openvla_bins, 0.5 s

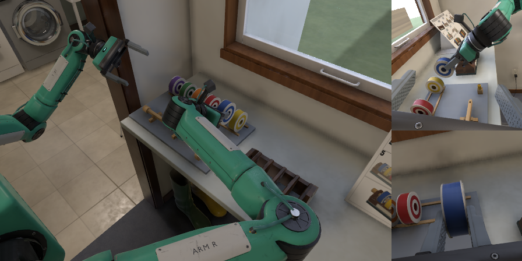R 80 -57 869, 59 -7 80, 73 47 -50, 28. L -192 -200 856, 87 44 -22, -48 84 -24, 110. Camera 741, -3 -70 -71

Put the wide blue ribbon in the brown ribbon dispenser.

180 179 72 123 124 132 37 128 128 128 128 128 128 255
